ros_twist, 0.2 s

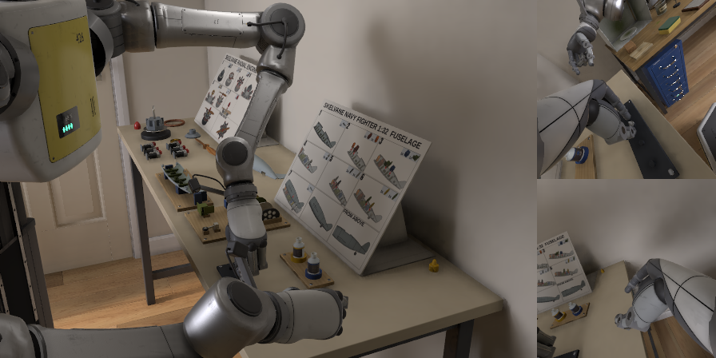R 551 -185 102, -4 82 -57, 100 5 0, 30, tips 13 19 134, 16 83 136, 7 47 80, -11 43 71. L 413 3 30, 0 1 -100, -37 93 1, 7, tips 16 -34 135, 17 -68 136, 7 -47 80, -11 -43 71. Base. Camera 561 -901 597, -10 92 -37, 100 10 -2

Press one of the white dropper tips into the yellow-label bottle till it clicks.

right_twist: {linear: {x: 0.000, y: 0.000, z: 0.000}, angular: {x: 0.00, y: 0.00, z: 0.00}}
right_gripper: {position: 0.030}
right_thumb: {thumb_x: 0.000, thumb_y: 0.000, thumb_z: 0.000}
right_index: {index_x: 0.000, index_y: 0.000, index_z: 0.000}
right_middle: {middle_x: 0.000, middle_y: 0.000, middle_z: 0.000}
right_ring: {ring_x: 0.000, ring_y: 0.000, ring_z: 0.000}
left_twist: {linear: {x: 0.000, y: 0.000, z: 0.000}, angular: {x: 0.00, y: 0.00, z: 0.00}}
left_gripper: {position: 0.003}
left_thumb: {thumb_x: 0.004, thumb_y: -0.022, thumb_z: 0.000}
left_index: {index_x: 0.003, index_y: 0.022, index_z: 0.000}
left_middle: {middle_x: 0.000, middle_y: 0.000, middle_z: 0.000}
left_ring: {ring_x: 0.000, ring_y: 0.000, ring_z: 0.000}
cmd_vel: {linear: {x: 0.000, y: 0.000}, angular: {z: 0.00}}
